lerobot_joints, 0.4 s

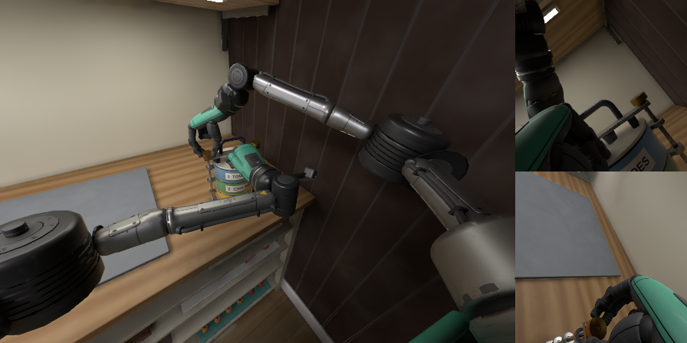R joints 100 34 -79 75 100 -67 -20, 610 -76 196, 0 0 -100, 51 86 0, 19, tips 15 30 125, 24 64 126, 6 63 125, -10 40 64, -21 39 58. L joints 85 -9 -92 81 -5 -99 93, 566 -162 164, 70 11 -71, -70 -12 -71, 0, tips 22 -44 80, 17 -50 125, 6 -44 74, -10 -40 66, -23 -39 59. Torso joints 225. Base. Camera 149 -34 461, 74 -32 -59, -36 -93 5
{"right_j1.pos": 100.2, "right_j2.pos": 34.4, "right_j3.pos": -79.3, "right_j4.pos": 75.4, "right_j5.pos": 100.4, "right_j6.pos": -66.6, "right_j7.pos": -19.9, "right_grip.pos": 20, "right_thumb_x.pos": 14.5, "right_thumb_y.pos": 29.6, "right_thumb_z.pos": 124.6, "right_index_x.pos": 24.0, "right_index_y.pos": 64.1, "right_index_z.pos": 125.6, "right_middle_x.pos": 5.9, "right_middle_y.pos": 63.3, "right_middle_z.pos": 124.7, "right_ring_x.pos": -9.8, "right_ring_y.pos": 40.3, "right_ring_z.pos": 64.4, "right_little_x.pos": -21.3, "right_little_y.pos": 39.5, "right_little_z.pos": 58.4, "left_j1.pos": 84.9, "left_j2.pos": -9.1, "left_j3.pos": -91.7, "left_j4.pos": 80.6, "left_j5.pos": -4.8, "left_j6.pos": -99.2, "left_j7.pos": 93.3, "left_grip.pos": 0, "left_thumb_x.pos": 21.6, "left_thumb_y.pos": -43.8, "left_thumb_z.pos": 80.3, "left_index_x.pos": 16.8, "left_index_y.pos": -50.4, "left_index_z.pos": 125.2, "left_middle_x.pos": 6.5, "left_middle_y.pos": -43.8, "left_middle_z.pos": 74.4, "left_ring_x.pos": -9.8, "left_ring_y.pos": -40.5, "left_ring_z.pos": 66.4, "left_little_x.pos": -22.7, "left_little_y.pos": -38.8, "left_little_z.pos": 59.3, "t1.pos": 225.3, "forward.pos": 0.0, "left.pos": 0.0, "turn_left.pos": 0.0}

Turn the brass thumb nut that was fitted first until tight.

{"right_j1.pos": 100.4, "right_j2.pos": 34.9, "right_j3.pos": -80.8, "right_j4.pos": 77.6, "right_j5.pos": 96.8, "right_j6.pos": -64.7, "right_j7.pos": -12.8, "right_grip.pos": 3, "right_thumb_x.pos": 18.8, "right_thumb_y.pos": 60.7, "right_thumb_z.pos": 111.5, "right_index_x.pos": 21.7, "right_index_y.pos": 49.0, "right_index_z.pos": 120.1, "right_middle_x.pos": 5.9, "right_middle_y.pos": 51.1, "right_middle_z.pos": 119.4, "right_ring_x.pos": -9.8, "right_ring_y.pos": 40.2, "right_ring_z.pos": 60.6, "right_little_x.pos": -20.4, "right_little_y.pos": 39.5, "right_little_z.pos": 54.8, "left_j1.pos": 84.7, "left_j2.pos": -9.0, "left_j3.pos": -91.8, "left_j4.pos": 80.1, "left_j5.pos": -4.7, "left_j6.pos": -98.8, "left_j7.pos": 93.3, "left_grip.pos": 0, "left_thumb_x.pos": 22.4, "left_thumb_y.pos": -44.2, "left_thumb_z.pos": 81.1, "left_index_x.pos": 16.7, "left_index_y.pos": -51.6, "left_index_z.pos": 125.3, "left_middle_x.pos": 6.5, "left_middle_y.pos": -43.8, "left_middle_z.pos": 74.3, "left_ring_x.pos": -10.4, "left_ring_y.pos": -40.3, "left_ring_z.pos": 67.1, "left_little_x.pos": -22.7, "left_little_y.pos": -38.8, "left_little_z.pos": 59.2, "t1.pos": 224.9, "forward.pos": 0.0, "left.pos": 0.1, "turn_left.pos": 0.0}
